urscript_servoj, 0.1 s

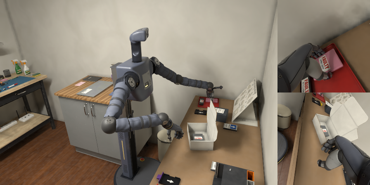R joints 23 70 -44 124 77 -50 -22, 388 -218 955, -1 0 -100, 45 89 -1, 35, tips 15 22 125, 21 72 125, 4 72 126, -12 72 121, -28 75 109. L joints 33 42 -13 38 6 -63 87, 507 693 822, 10 2 -100, 11 -99 -1, 67, tips 15 -6 124, 21 -88 125, 4 -88 125, -13 -88 121, -28 -85 109. Torso joints 797. Base. Camera 730 -1289 1789, -43 81 -41, 89 44 -7
servoj([0.4048, 1.2216, -0.7760, 2.1663, 1.3457, -0.8741, -0.3838]) # right
rq_move(163) # right
set_thumb([0.015, 0.022, 0.125]) # right
set_index([0.021, 0.072, 0.125]) # right
set_middle([0.004, 0.072, 0.126]) # right
set_ring([-0.012, 0.072, 0.121]) # right
set_little([-0.028, 0.075, 0.109]) # right
servoj([0.5837, 0.7341, -0.2356, 0.6648, 0.1033, -1.1004, 1.5103]) # left
rq_move(76) # left
set_thumb([0.015, -0.006, 0.124]) # left
set_index([0.021, -0.088, 0.125]) # left
set_middle([0.004, -0.088, 0.125]) # left
set_ring([-0.013, -0.088, 0.121]) # left
set_little([-0.028, -0.085, 0.109]) # left
set_torso([0.797])
set_base([0.000, 0.000, 0.0000])

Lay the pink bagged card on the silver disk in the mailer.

servoj([0.4045, 1.2229, -0.7754, 2.1675, 1.3464, -0.8731, -0.3837]) # right
set_little([-0.028, 0.074, 0.109]) # right
servoj([0.5730, 0.7506, -0.2449, 0.7029, 0.1232, -1.1269, 1.5134]) # left
rq_move(116) # left
set_thumb([0.015, -0.021, 0.124]) # left
set_index([0.021, -0.079, 0.126]) # left
set_middle([0.004, -0.084, 0.125]) # left
set_ring([-0.012, -0.085, 0.121]) # left
set_base([0.000, 0.000, -0.0002])
